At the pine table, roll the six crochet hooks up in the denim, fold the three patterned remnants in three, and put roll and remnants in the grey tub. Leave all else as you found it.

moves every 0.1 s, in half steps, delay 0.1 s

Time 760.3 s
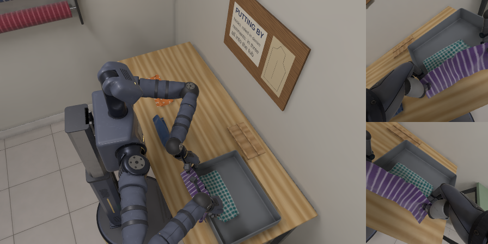C552 R527811371474597502589523539000t520548621i516560626m504548622r488549622l473551609e465743302 L508811415483597480411477461000t515454621i517441626m504444625r487450621l472448609e507755494

R526522511496502510500 L529524512495502509500e493536529
R533518512495502509500 L536520513495502509500
R538518514495500509500 L541518515495502509500
R540518513495500509500 L544516516496500510500
R538518514495502509500 L543518515496500510500
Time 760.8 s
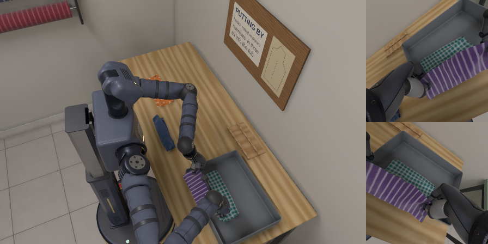C552 R535818374465594498587533537000t520548621i516560626m504548622r488549622l473551609e480748305 L516818418474594476413467463000t515454621i517441626m504444625r487450621l472448609e506763501

R536520513495502509500 L538520514495502509500
R535520511498502510500 L536520513495502509500
R533520512498502510500 L536520513497502508500
R531522513497502508500 L536522513497502508500
R531524511495502509500 L534524514497500508500
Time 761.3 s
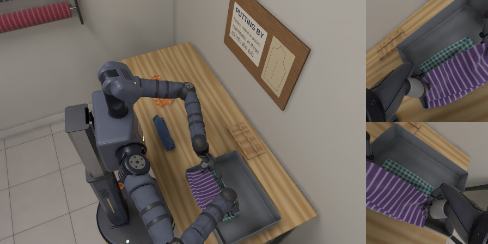C552 R545823377456590496584543534000t520548621i516560626m504548622r488549622l473551609e493753311 L526823422466590473416458466000t515454621i517441626m504444625r487450621l472448609e504766505

R531522511495502509500e539510527 L531524513495500509500
R525518509496500506500e531506522 L526518511497502508500
R518514506497500503500e522504517 L518514508498502505500
R508508503 L510506502
R503500501
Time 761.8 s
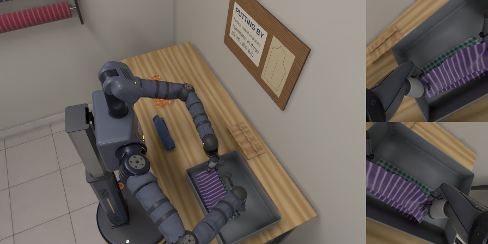C552 R552829379450586493581550532000t520548621i516560626m504548622r488549622l473551609e502756318 L534829424458586471419450468000t515454621i517441626m504444625r487450621l472448609e503769506

hold
hold
hold
hold
R503504501501500502500 L503504501
R508508503499500503500 L508508503499500503500
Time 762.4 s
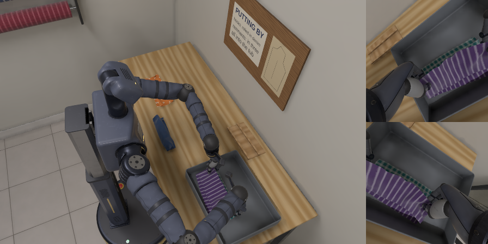C552 R552829379450586493581549532000t520548621i516560626m504548622r488549622l473551609e502756318 L534829424459586471419450469000t515454621i517441626m504444625r487450621l472448609e503769506

R516514506498500505500 L515514505498500505500
R518518508498500505500 L520518507498500505500
R521520509498502505500 L521520509498500505500
R520518507 L520518507498500505500
R520518507499500503500 L520518507
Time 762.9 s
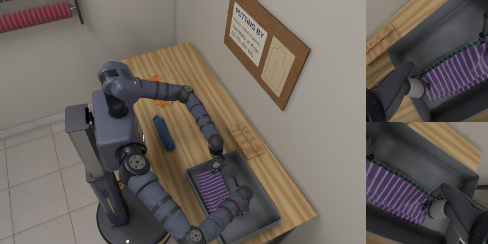C552 R557833381446584492579554530000t520548621i516560626m504548622r488549622l473551609e507758322 L539833426455584469421446469000t515454621i517441626m504444625r487450621l472448609e503771505

R520518507498500505500 L520518507497500503500e501502493
R518518508498500505500 L521520509498500505500
R518518508497500503500 L521518509
R515516505499500503500 L516514506499500503500
R510510504499500503500 L510510504
